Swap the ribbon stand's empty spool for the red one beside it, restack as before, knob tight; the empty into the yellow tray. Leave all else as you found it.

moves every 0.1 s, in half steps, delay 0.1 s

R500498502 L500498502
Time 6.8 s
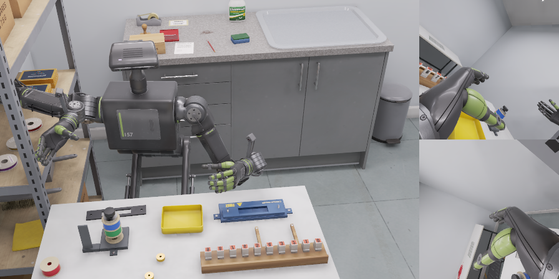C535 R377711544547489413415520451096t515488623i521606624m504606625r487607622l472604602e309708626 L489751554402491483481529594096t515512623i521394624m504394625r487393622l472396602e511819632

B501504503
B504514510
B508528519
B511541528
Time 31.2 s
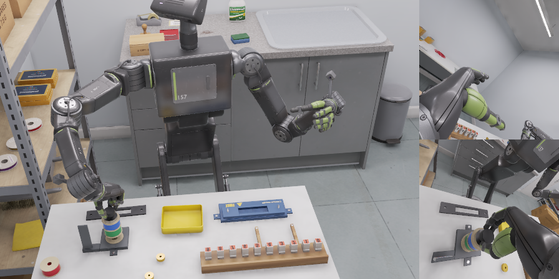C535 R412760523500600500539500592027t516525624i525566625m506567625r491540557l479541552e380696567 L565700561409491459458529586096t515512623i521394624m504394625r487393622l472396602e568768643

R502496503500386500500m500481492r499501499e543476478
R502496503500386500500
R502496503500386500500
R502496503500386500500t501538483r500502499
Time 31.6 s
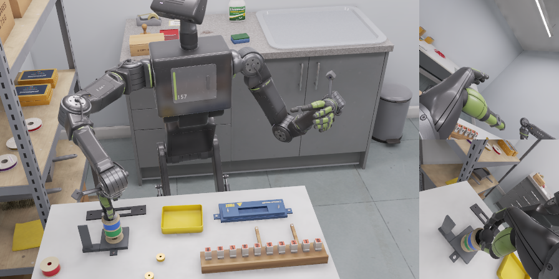C535 R412759523501600500449500586027t517525624i524566625m505567625r490541556l478542551e388692563 L565700561409491459458529586096t515512623i521394624m504394625r487393622l472396602e567768643

R500496504498386501500e486470511
R500496504498386501500
R500496504500386500500t499537484i497481493
R500496504500386500500
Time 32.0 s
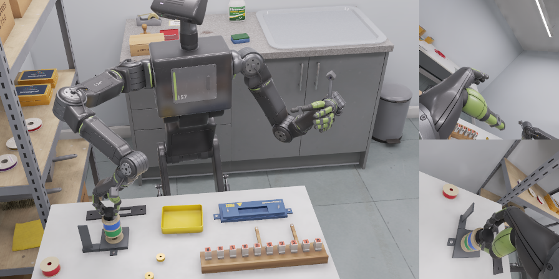C535 R412759523500600500402500521026t517526624i524567625m505567626r490543556l478542551e385687565 L565700561409491459458529586096t515512623i521394624m504394625r487393622l472396602e568768643

R500496504499386498500
R501498506501386497500
R501498506499386498500e420512565
R501498506499384498500e415534576
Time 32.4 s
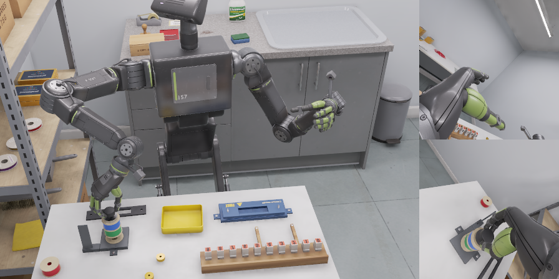C535 R412759523500600501419500441026t516526624i524567625m505567626r490543556l478542551e373684574 L565700561409491459458529586096t515512623i521394624m504394625r487393622l472396602e568768643

R500498507499386498500
R500496507499414498500
R500496507499460498500
hold
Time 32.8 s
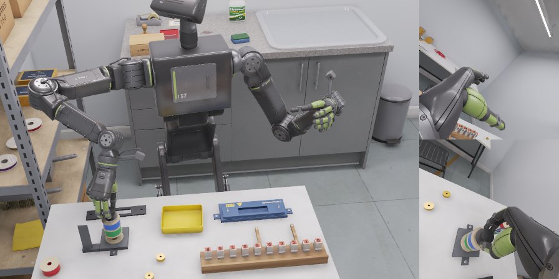C535 R412759523499600500474500403027t516526624i524567625m505567626r490543556l478542551e358690589 L565700561409491459458529586096t515512623i521394624m504394625r487393622l472396602e567768644

R500496504499498498500
hold
Rt499536486i498482494m500481492
R499496506499502498500t499518495i499491498m500491497
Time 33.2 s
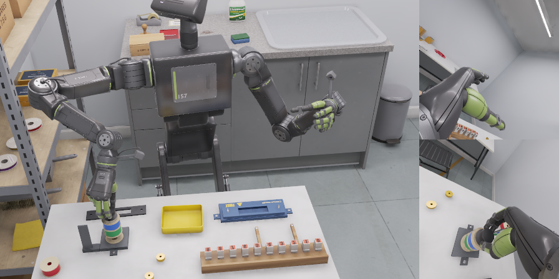C535 R412759523499600500476500403027t516526624i524567625m505567626r490543556l478542551e357690590 L565700561409491459458529586096t515512623i521394624m504394625r487393622l472396602e567768644

R499498506499504498500t500499500i499500500m499500500
R499498506501508497500t500498500i499502500m500502500
R499498506501514497500t500496500i499504500m500504500
R500498504499540498500t499490499i500511499m500510499r500498502l500499502
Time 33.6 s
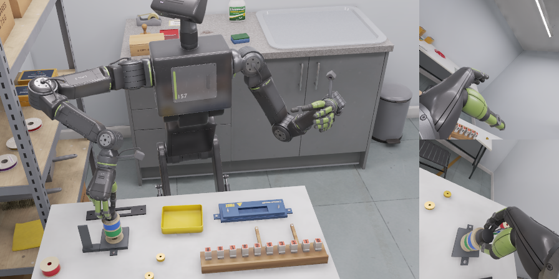C535 R412759523499600500472500404032t516523624i524569626m505570626r490543556l478542551e357690589 L565700561409491459458529586096t515512623i521394624m504394625r487393622l472396602e567768644

R502498503499574498500i500511499m500509499r500499504l500499503
R504498502500598500500t499495500i500506500m501504500r500497504l501497504
R503496501500606500500t500500501i500500501m501500500r500499506l501499505
R503496501498606501500r500500504
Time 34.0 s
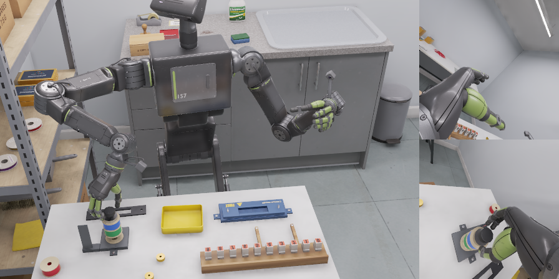C535 R412759524500600500425501434050t515515624i524580625m506578625r490540560l479539555e365689580 L565700561409491459458529586096t515512623i521394624m504394625r487393622l472396602e567768643

R502498503498606501500i500498500r500500504l500500503e568502446
R500498504500604500500t500501500r500500502
R499496503500604500500r500500502l500500502e558494464
R498496501500604500500e557482470
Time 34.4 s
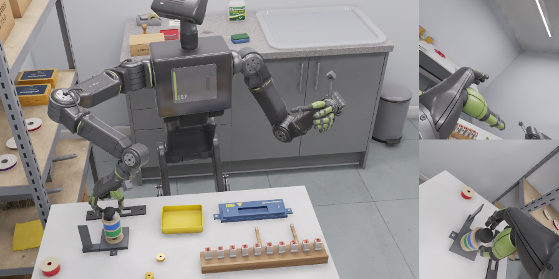C535 R412759524500600500400500506047t515516625i524577625m506577625r490540565l478539559e379690568 L565700561409491459458529586096t515512623i521394624m504394625r487393622l472396602e568768643

R498496501500604500500r500500501
R498498501500604500500
R498500504500604500500e517518490
R498500504500604500500
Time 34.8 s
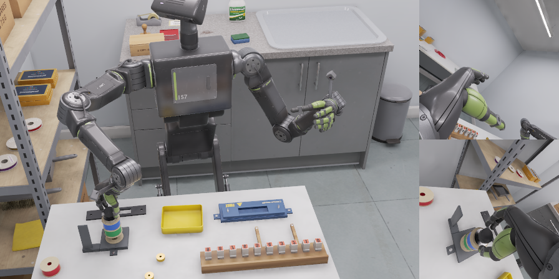C535 R412759523500600500433500574046t515516624i524577625m506577625r490541566l478539560e388690563 L565700561409491459458529586096t515512623i521394624m504394625r487393622l472396602e568768643

R498498501500604500500
R498500504500604500500
R498498504498604501500
R498498504498604501500
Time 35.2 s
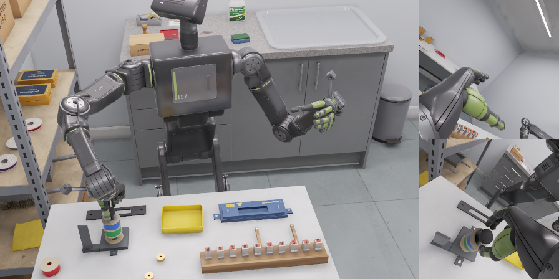C535 R412759523500600500495500600046t515516624i524577625m506577625r490541566l478539560e387694563 L565700561409491459458529586096t515512623i521394624m504394625r487393622l472396602e567768643

R499498503500604500500
R499498503500604500500
R499498503498604501500
R499498503497604499500
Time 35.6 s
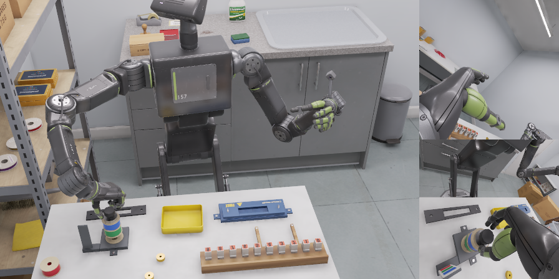C535 R412759523499600501573500568046t515516624i524577625m506577625r490541566l478539560e375696570 L565700561409491459458529586096t515512623i521394624m504394625r487393622l472396602e567768643

R499498503497604499500
R499498503497604499500
R500498504498604501500
R502498503498598501500
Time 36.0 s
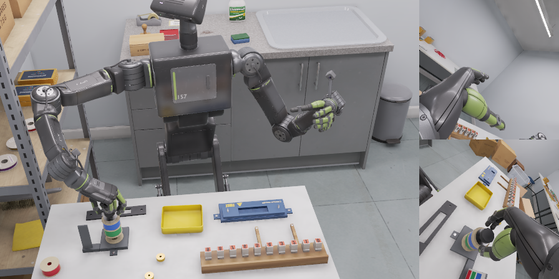C535 R411759523499600501600501497046t515516624i524577625m506577625r490541566l478539560e360696585 L565700561409491459458529586096t515512623i521394624m504394625r487393622l472396602e567768643

R504496502497586499500
R502496503499576498500e479490541
R502496503499550498500
R504496502
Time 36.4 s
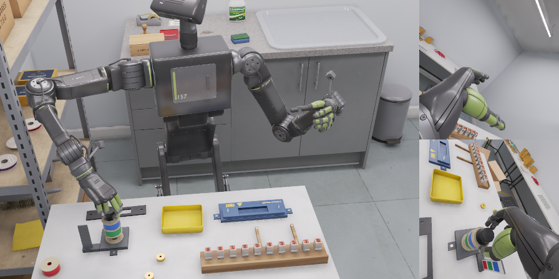C535 R411759524500600500580500440046t515516624i524577625m506577625r490540566l478539560e352695597 L565700561409491459458529586096t515512623i521394624m504394625r487393622l472396602e568768643

hold
hold
Rt500505500i500495500m500495500
hold
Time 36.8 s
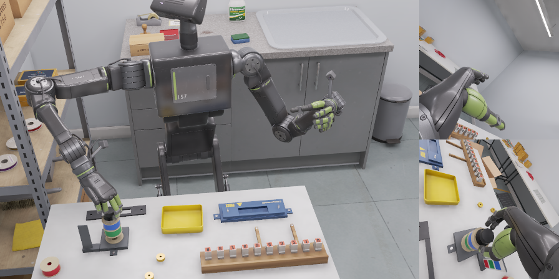C535 R412759524500600500578500438046t515516624i524577625m506577625r490540566l478539560e351694598 L565700561409491459458529586096t515512623i521394624m504394625r487393622l472396602e568768643

R501498502t500505500i500495500m500495500
Rt500504500i500495500m500495500
Rt500504500i500495500m500495500
R499498503500498500500t500504500i500495500m500495500
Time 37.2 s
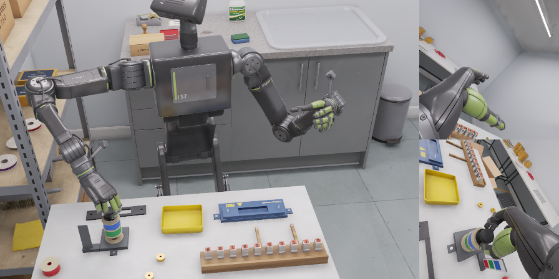C535 R412759524500600500578500438033t515523625i524570626m506570625r490540566l478539560e351694598 L565700561409491459458529586096t515512623i521394624m504394625r487393622l472396602e568768643

R499498503500496500500t499500500i500499500m500499500
R499498503500494500500t501515496i499493498m500493497r500500499l501500499
R499498503500486500500t502529490i498485495m499486494r500500497l501500497
R499498503500472500500t504539483i497480493m499481491
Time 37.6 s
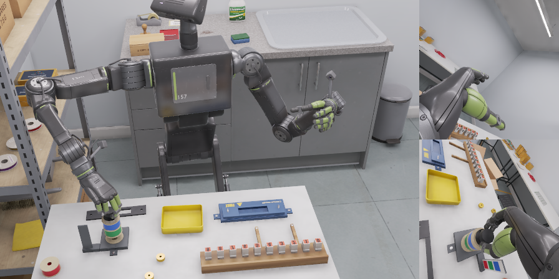C535 R412759523500600500581500441029t516525624i524568625m506569625r490541565l479539559e352694598 L565700561409491459458529586096t515512623i521394624m504394625r487393622l472396602e568768643

R499498503501444502500t503537484r500500497l501500497
R499498503500420500500t503537484i497479493m500480492r500500497
R501498502500404500500l500500498
R501498502500392500500r500500497l500500498
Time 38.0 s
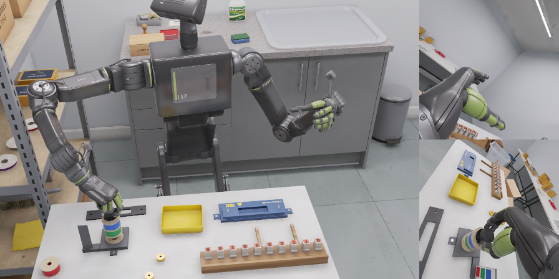C535 R412759524500600500596500474027t516527624i523568625m505568625r490540562l479539556e355695592 L565700561409491459458529586096t515512623i521394624m504394625r487393622l472396602e568768643

R501498502500388500500
R501498502500386500500i498479493r500501497l500501498
R502498503500386500500
R502496503501386502500
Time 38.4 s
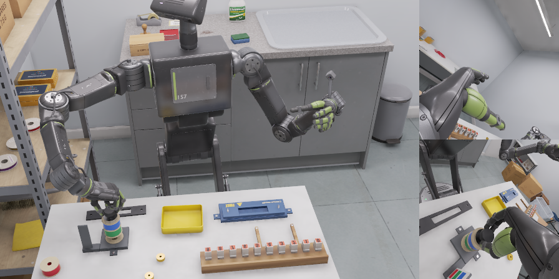C535 R412759523501600500580500560027t517526624i524567625m506568625r490541558l479540553e368696576 L565700561409491459458529586096t515512623i521394624m504394625r487393622l472396602e568768643

R502496503501386502500t502538483r499501498l500501498
R500496504501386502500
R501496506498386501500e552484470
R501496506498386501500t501538483r500502499e540472480
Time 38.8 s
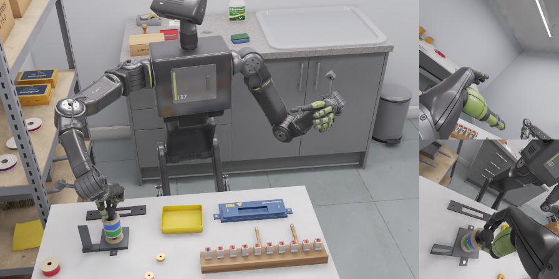C535 R412759523501600500509500600027t517526624i524567625m506567625r490542556l478541551e383696565 L565700561409491459458529586096t515512623i521394624m504394625r487393622l472396602e568768643

R500496504499386503500
R502496503501386502500e518462496
R502496503500386500500
R500496504500386500500e488462512
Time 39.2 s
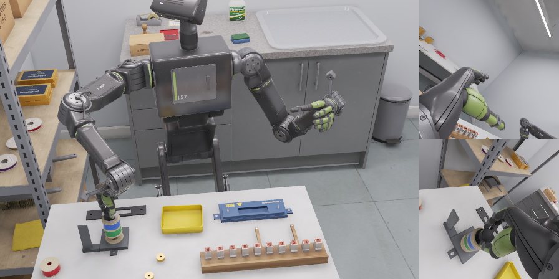C535 R412759523500600500433500574027t517526624i524567625m506567625r490543555l478541551e389690563 L565700561409491459458529586096t515512623i521394624m504394625r487393622l472396602e568768643

R500496504498386501500
R500496504498384501500
R500496504500384500500
R500496504500386500500
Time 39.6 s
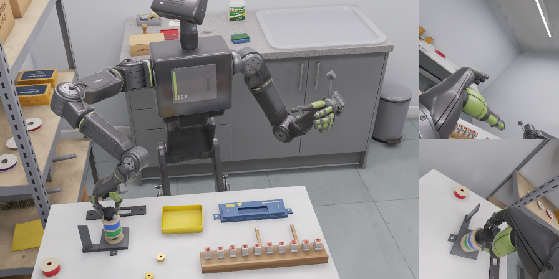C535 R412759523500600500400500500027t517526624i524567625m506567625r490543555l478541551e384683566 L565700561409491459458529586096t515512623i521394624m504394625r487393622l472396602e568768643

R500498504499386498500e425512553
R500498504499384498500e410534567
R500496504499386498500
R500498504499386498500t500538484
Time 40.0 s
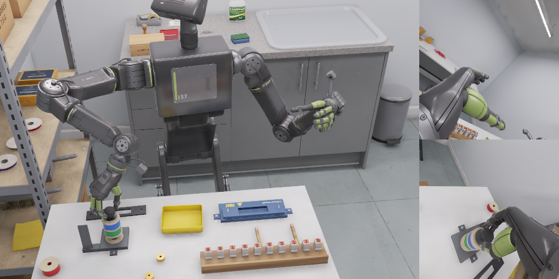C535 R412759523500600501433501426027t517526624i524567625m506567625r490543555l478541551e368686577 L565700561409491459458529586096t515512623i521394624m504394625r487393622l472396602e568768643

R500496504497414499500e440534570
R500496504497458499500
hold
hold
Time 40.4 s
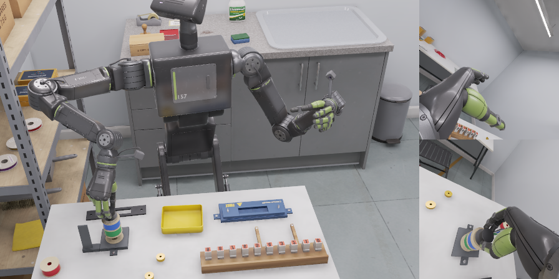C535 R412759523499600501476500403027t516526624i524567625m506568625r490543555l478541551e357691590 L565700561409491459458529586096t515512623i521394624m504394625r487393622l472396602e567768643

Rt500536485i497481493m500482492
Rt499518495i499491498m500491497
R499496506499504498500t501500500i500501500m499500500
R500498504499510498500t500498500i500502500m499502500
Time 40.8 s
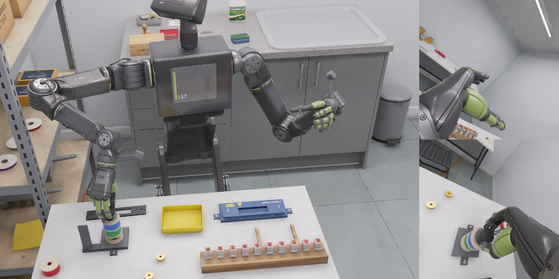C535 R412759523499600500475500403028t516525624i525568626m506568626r490543555l478541551e356691590 L565700561409491459458529586096t515512623i521394624m504394625r487393622l472396602e567768643

R500498504499522498500t500496500i499504500m500503500
R499498503500554500500t500489500i499510500m500510500r500498502l500499501
R501498502500586500500t499491500i499510500m501510500r500499504l500499503
R504496500500602500500t499495500i500505500m500504500r500498507l501497504
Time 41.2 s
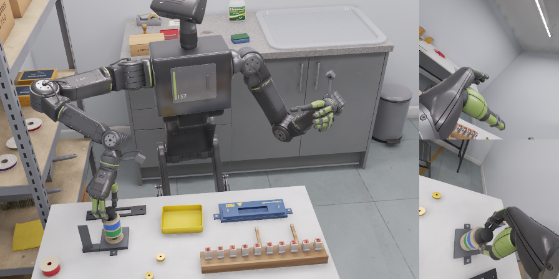C535 R411759524500600500448500414044t516518624i524576626m506576626r490542557l478541551e359691586 L565700561409491459458529586096t515512623i521394624m504394625r487393622l472396602e567768643

R503496501498606501500t499500500i500500499l501499505e575488431
R501496502499606503500i500498500r500500504
R501496502499606503500r500500502l500500502
R502498503500604500500r500500502l500500502e563498457
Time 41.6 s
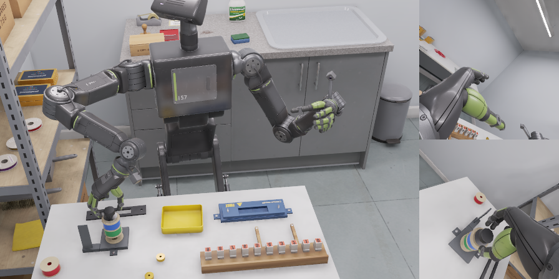C535 R412759523500600500403500475047t515516624i524578625m506578626r490541563l479539557e374689572 L565700561409491459458529586096t515512623i521394624m504394625r487393622l472396602e568769643

R499498503500604500500e561480465
R498496501498604501500r500500502l501500502
R498498501500604500500r500499501
R499500503500604500500r500499501
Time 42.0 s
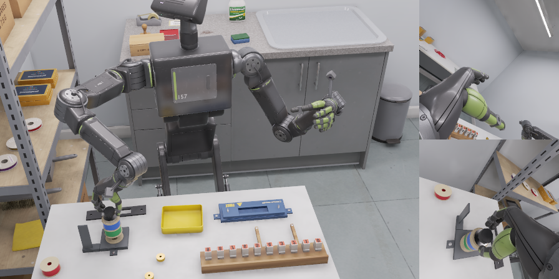C535 R412759524500600500414500550047t515516624i524577626m506578626r490541566l479539559e386688564 L565700561409491459458529586096t515512623i521394624m504394625r487393622l472396602e567768643

R498498501500604500500
R498498501498604501500
R498498504498604501500
R498498504497604499500
